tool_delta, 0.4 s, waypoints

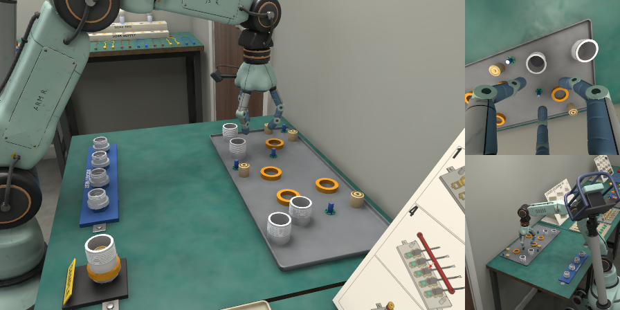R 53 357 850, 0 100 0, 54 0 84, 61, tips 0 -39 146, 33 19 146, -34 20 147. Base. Camera 444, 0 46 89, 100 0 0

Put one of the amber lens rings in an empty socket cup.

R476568521500500499501t500499500i501500500m500500500 B500500500
